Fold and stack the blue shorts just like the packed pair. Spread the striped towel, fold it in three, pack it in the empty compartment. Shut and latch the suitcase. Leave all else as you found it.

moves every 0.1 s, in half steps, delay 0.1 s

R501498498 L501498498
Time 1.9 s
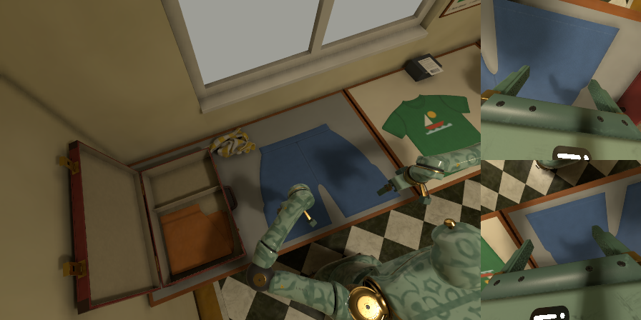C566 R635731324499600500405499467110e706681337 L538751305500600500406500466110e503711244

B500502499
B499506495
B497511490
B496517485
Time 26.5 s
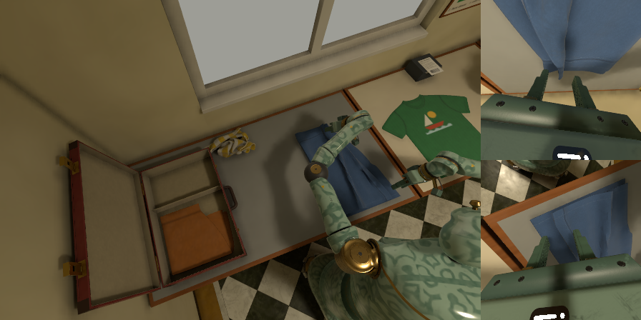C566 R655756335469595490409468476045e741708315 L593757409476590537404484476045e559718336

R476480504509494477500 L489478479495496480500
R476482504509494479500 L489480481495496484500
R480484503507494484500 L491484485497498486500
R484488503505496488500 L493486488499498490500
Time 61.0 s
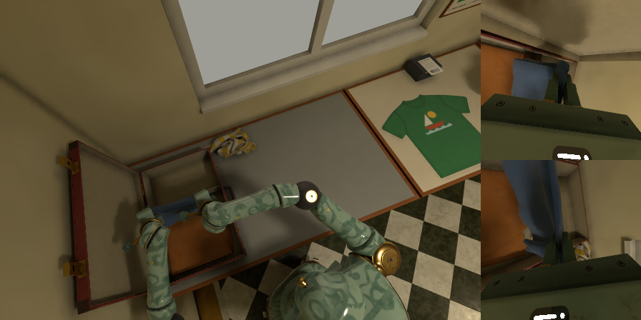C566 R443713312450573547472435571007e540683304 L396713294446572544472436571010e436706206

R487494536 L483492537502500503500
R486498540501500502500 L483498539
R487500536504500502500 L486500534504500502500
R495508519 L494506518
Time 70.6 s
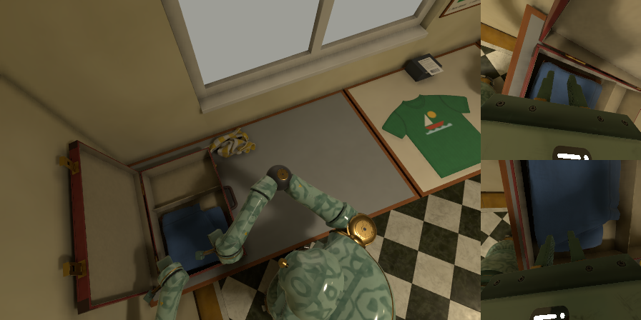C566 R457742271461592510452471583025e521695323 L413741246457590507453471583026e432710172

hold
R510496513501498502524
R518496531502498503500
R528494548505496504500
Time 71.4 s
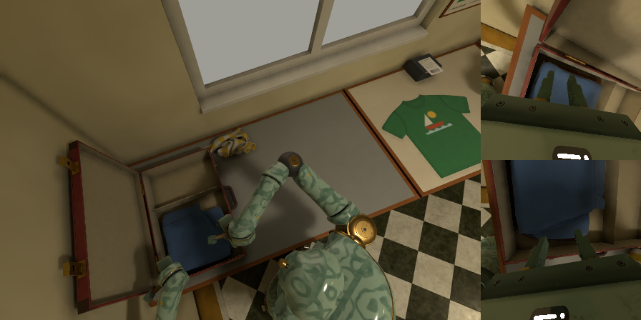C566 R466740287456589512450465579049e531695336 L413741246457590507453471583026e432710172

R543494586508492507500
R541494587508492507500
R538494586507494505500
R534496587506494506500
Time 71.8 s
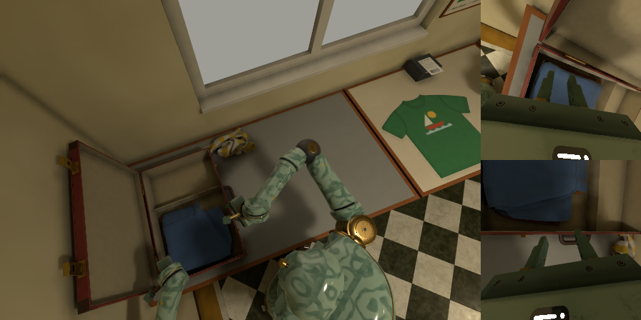C566 R475739305451586514448458574049e548695349 L413741246457590507453471583026e432710172

R534496587507494508500
R532496588508494507500
R530496587508492507500
R527498586507492505500
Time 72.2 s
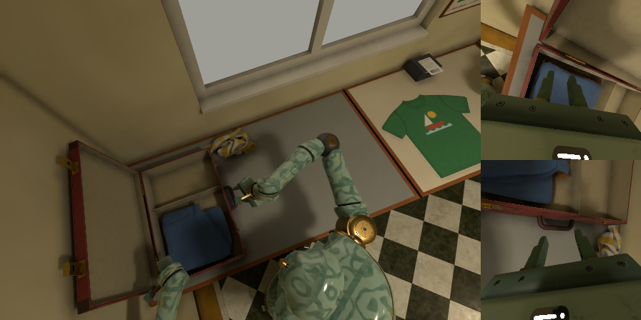C566 R482738324446582516446451569049e567698357 L413741246457590507453471583026e432710172

R528498588506494506500
R525496587507494508500
R521496585507494508500
R518498587508494507500
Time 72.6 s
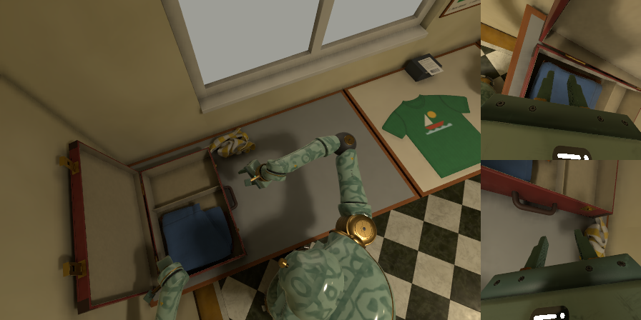C566 R487738343441579517445445563049e584703360 L413741246457590507453471583026e432710172

R516502588508494507500
R515504586507492508500
R513508587507492508500
R513512590507494508500
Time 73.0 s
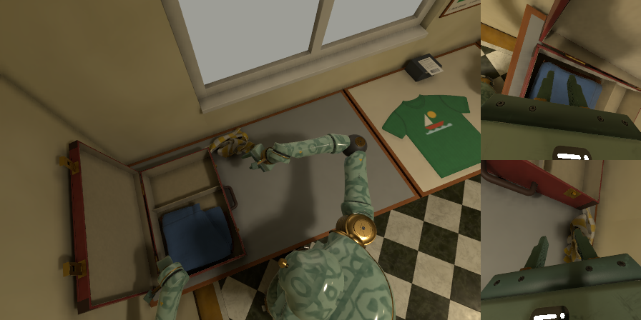C566 R491739361436575518445439557049e596707359 L413741246457590507453471583026e432710172

R512516588507494508500
R510520589508494507500
R508522590508494507500
R505526589507494508500
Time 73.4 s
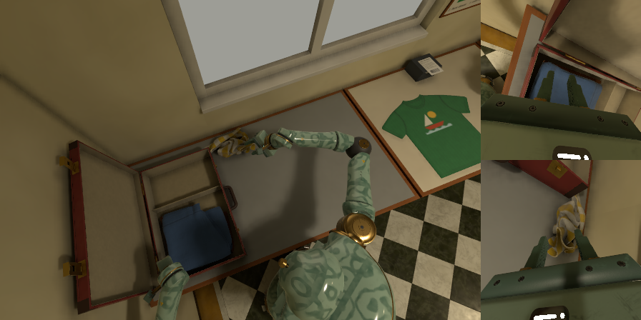C566 R493743381432571518445434551049e601711359 L413741246456590507453471583026e432710172

R505528589507492508500
R503530589507492508500
R500530588507494508500
R499530582508494507500
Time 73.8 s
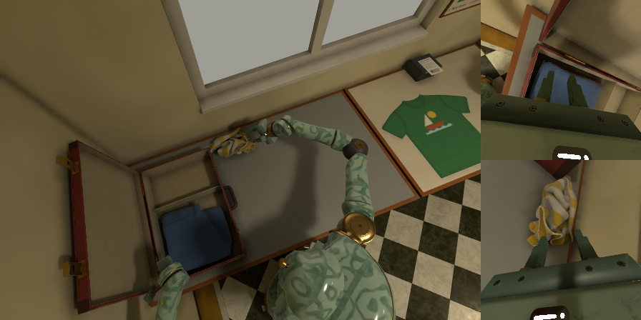C566 R494749400427566518446429545049e599715359 L413741246456590507453471583026e432710172

R498526573508494507500
R498522557
R497514539502498503500
R498506520
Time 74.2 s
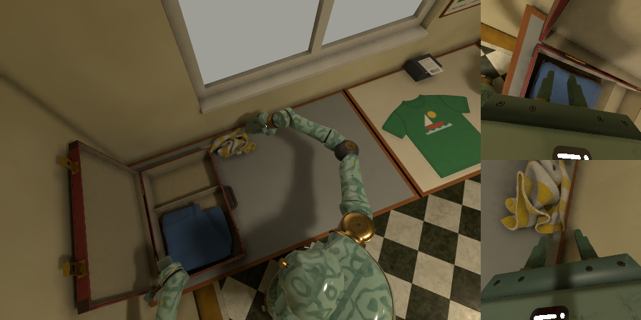C566 R494754415424563518447425540049e593719360 L413741246456590507453471583026e432710172

hold
hold
hold
hold
hold
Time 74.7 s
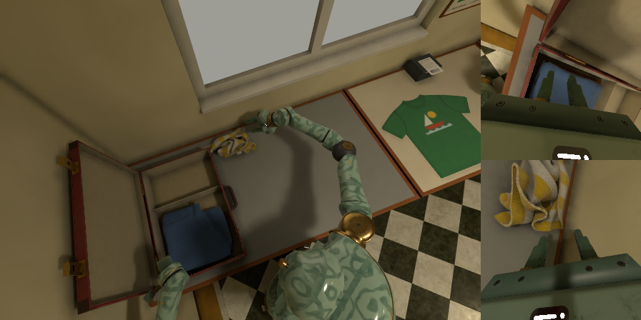C566 R494755416424562518448425540049e590720360 L413741246457590507453471583026e432710172

R499498498
hold
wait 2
R494504501500500500478
R489510504498502501500
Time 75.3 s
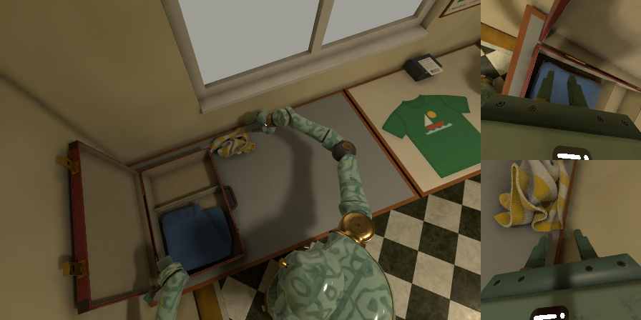C566 R493755416424562518448425540049e590720360 L413741246457590507453471583026e432710172

R481518507
R476522511497504502500
R472526512496504500500
R472524512496504500500
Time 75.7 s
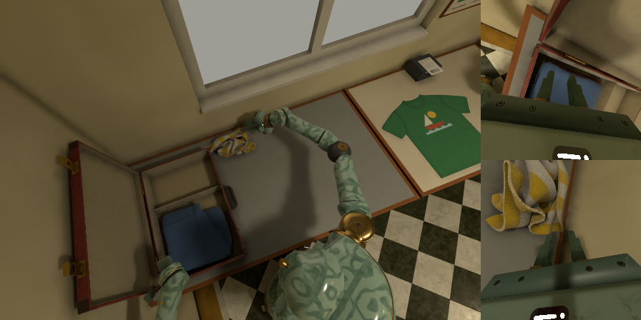C566 R490759418424562518449425542027e585722360 L413741246456590507453471583026e432710172

R477520509497504502500
R485514506
hold
R498500501
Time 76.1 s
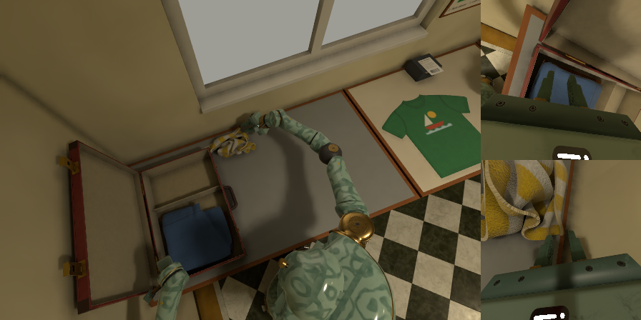C566 R485763420424562518450426545027e577724359 L413741246456590507453471583026e432710172

hold
hold
R497500499
R494502501
R489506502
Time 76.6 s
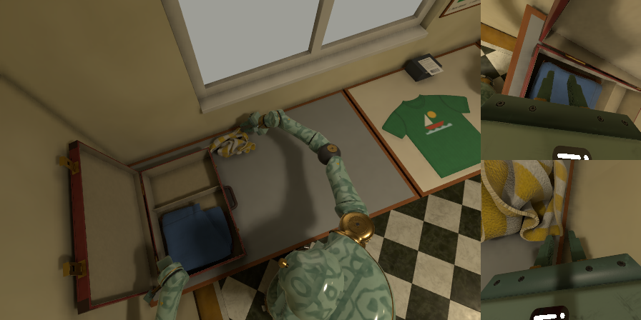C566 R484764420424562518450426545027e576724359 L413741246456590507453471583026e432710172

R487510501
R482510501
R480510502
R482510501
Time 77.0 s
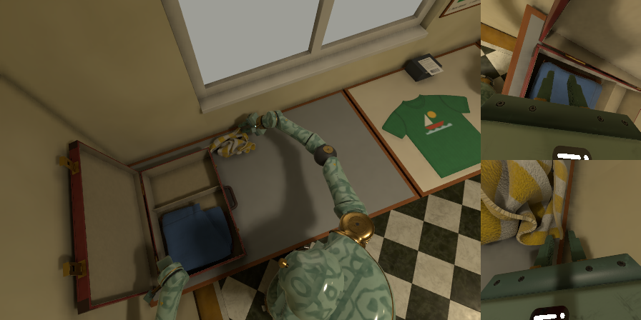C566 R481766421423562518450426545027e572726358 L413741246456590507453471583026e432710172

R484510500
R488506500
R491504501
hold
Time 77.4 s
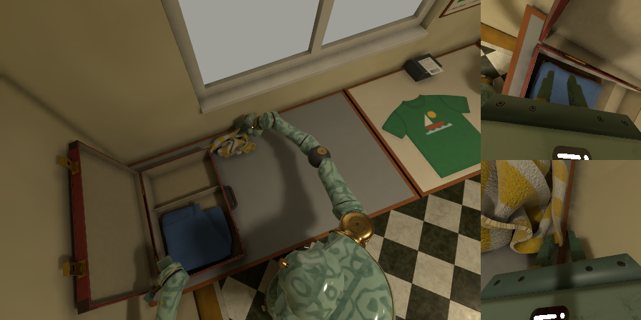C566 R477768421424562518450426545027e566727357 L413741246457590507453471583026e432710172

hold
hold
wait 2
R502498499500500500472
hold
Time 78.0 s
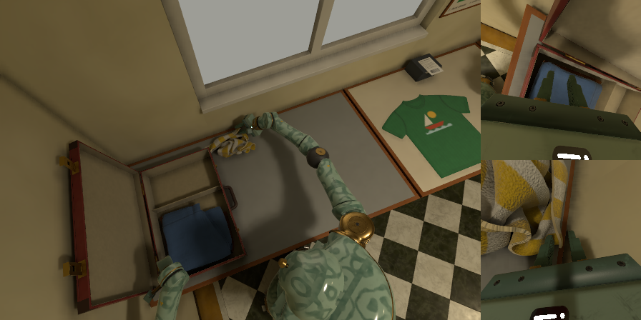C566 R477768421424562518450426545027e565727356 L413741246457590507453471583026e432710172

hold
hold
hold
hold
R507490500
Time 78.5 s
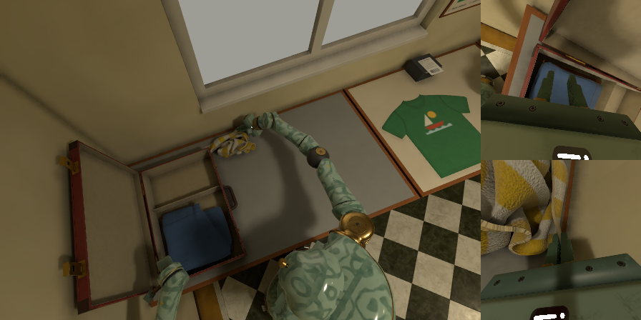C566 R477768421424562518450426545002e565727356 L413741246457590507453471583026e432710172

R516480500
R527468498
R533460497498500501500
R541454495
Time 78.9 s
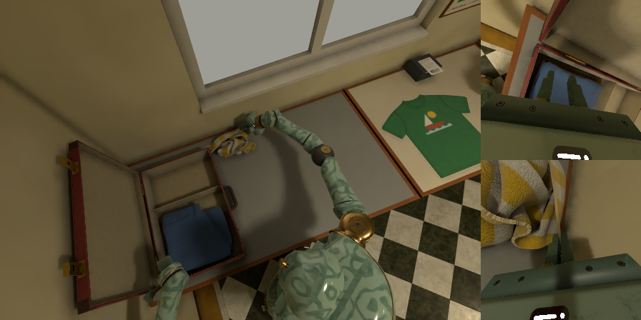C566 R481764421424562518451426545002e570725358 L413741246457590507453471583026e432710172

R545452495e560468512
R549452493497502499500e561468506
R550456490497506499500
R551458489496510500500
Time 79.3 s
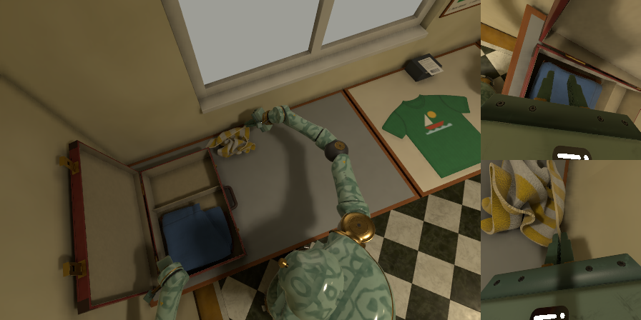C566 R490754420424562518451426547002e583719360 L413741246457590507453471583026e432710172

R553464488494512501500
R555464487494514501500
R557466483495514503500
R558466480495514503500
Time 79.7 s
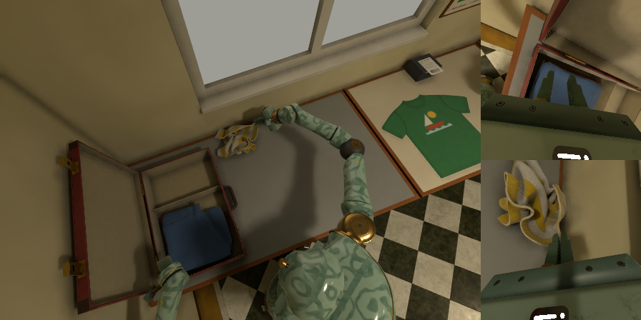C566 R502746417425562524457428554002e597715359 L413742246457590507453471583026e432710172

R557468479494514501500
R558468476494512501500
R558468476494512501500
R559470478494514501500
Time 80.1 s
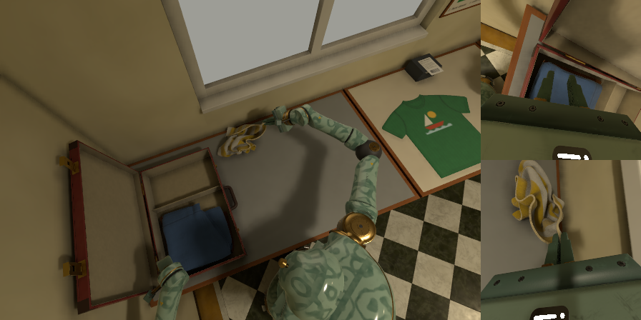C566 R514740412427562529464429561002e611713356 L413742246457590507453471583026e432710172

R559470478496514500500
R558468476496514500500
R556468477494514501500
R554466478496510500500
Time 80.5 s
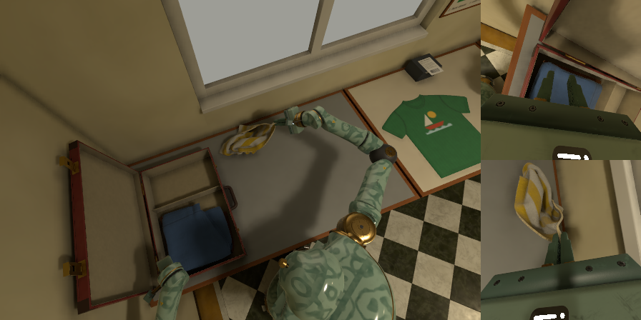C566 R526734407430562534471431567002e623711351 L413741246457590507453471583026e432710172

R554464478501506497500
R553466476502506496500
R553464476502506496500
R553464476502504496500
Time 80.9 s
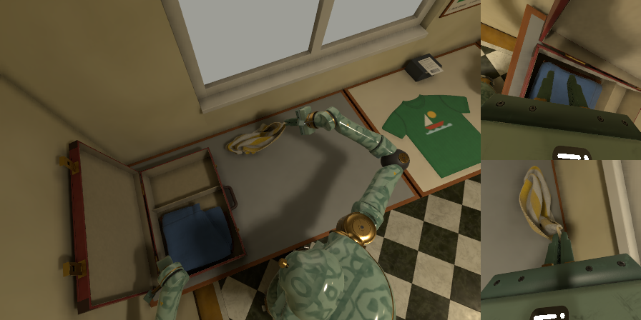C566 R537727402433563538474431568002e632711345 L413741246457590507453471583026e432710172

R553464476502504496500
R553466476502504496500e532506472
R553464476502504496500e527508475
R551464477502504496500
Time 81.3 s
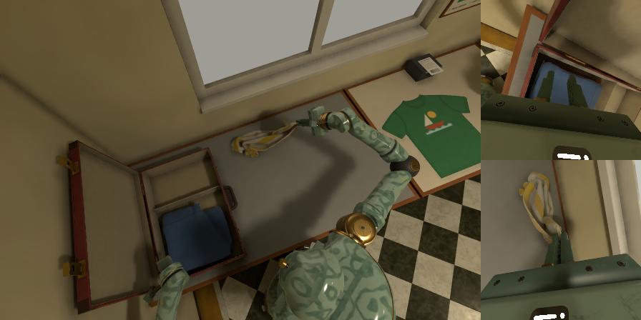C566 R549719397436564542474431567002e639711339 L413741246457590507453471583026e432710172

R552464474502504496500
R552464474504506495500
R552462474504506495500
R550462475502504496500
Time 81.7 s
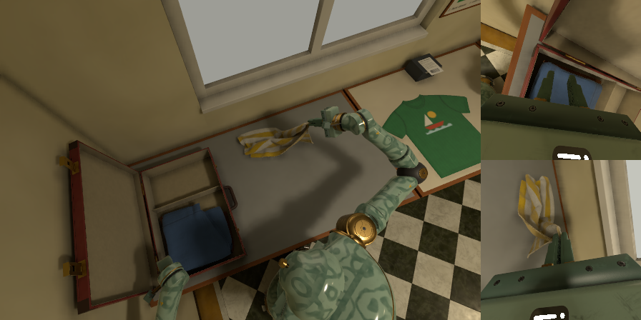C566 R560712392439565546474430566002e645712333 L413741246457590507453471583026e432710172

R549464474503504498500
R548466475503504498500
R543468478502504496500
R532476484e505504493
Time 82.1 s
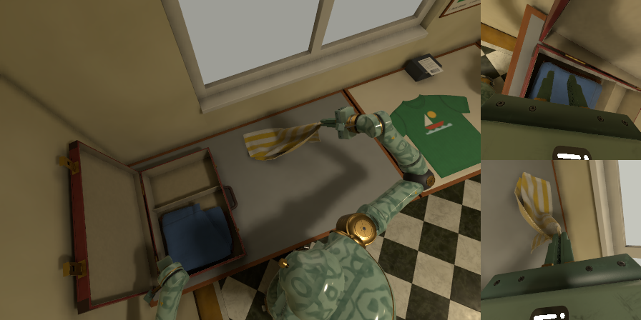C566 R570704386442565549475428565002e649712327 L413741246457590507453471583026e432710172

R521484488501502497500
R512490493
R505494497500502500500
hold
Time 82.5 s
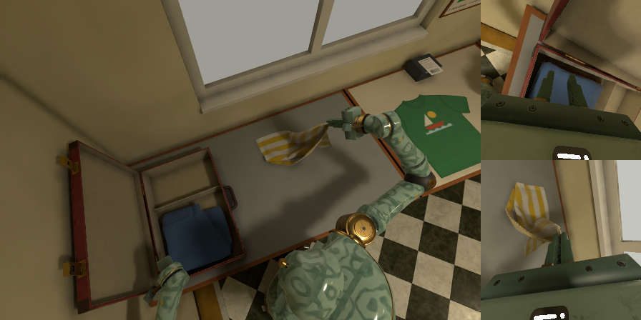C566 R574701384444566550474429565002e650712326 L413741246456590507453471583026e432710172

hold
hold
hold
hold
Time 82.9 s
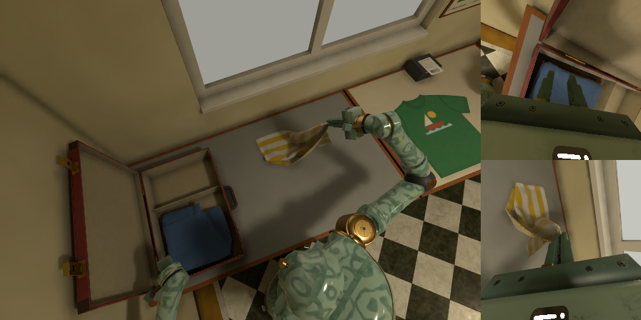C566 R574701384444566550475429565002e650712326 L413741246456590507453471583026e432710172

hold
hold
hold
hold
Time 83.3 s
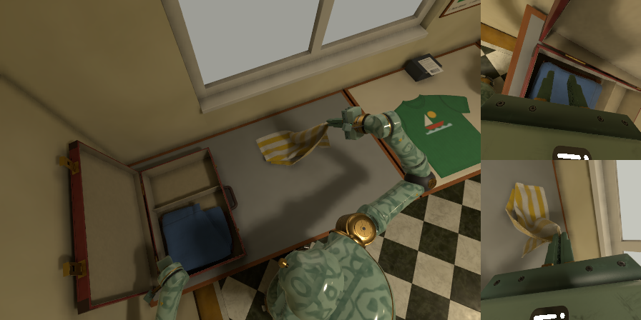C566 R574701384444566550475429565002e650712326 L413741246456590507453471583026e432710172

R499500498
R495500499 B500499499
R490498499501498502500 B499498497
R483498498 B498498495
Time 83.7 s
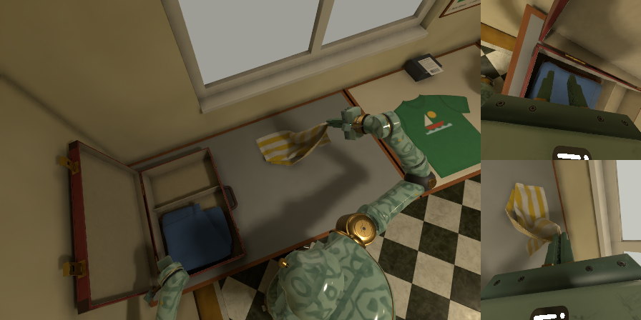C566 R574701384444566550475429565002e650712326 L413741246457590507453471583026e432710172

R477498497500498500500 B497497494
R471498494500496500500 B497496492
R465500495 B496495490
R460500496500496500500 B496494488
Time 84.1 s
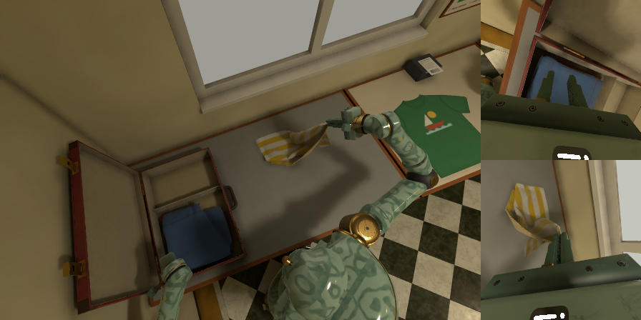C566 R574701384444566550475428565002e652711328 L416741250457590508455471584026e433710175

R455498495500494500500 B495494487
R449498494501494502500 B494493486
R442498492501494502500 B494492484
R440498492501492502500 B493492483
